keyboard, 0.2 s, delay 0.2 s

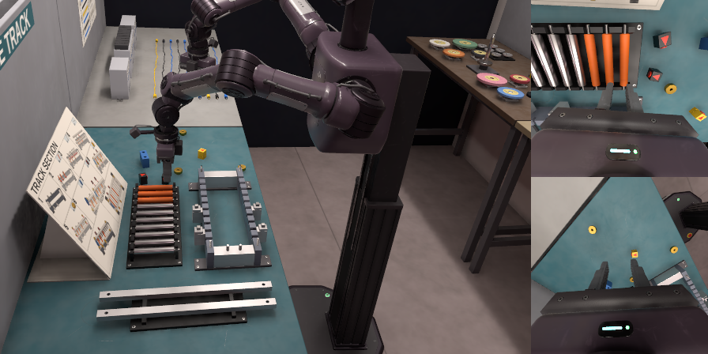R -175 681 1589, 0 100 -1, 90 0 -43, 40. L -225 818 1264, 1 100 0, -8 0 100, 22. Base. Camera 898, 4 53 84, 100 -8 0

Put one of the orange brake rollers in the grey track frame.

B 15 -20 1.8
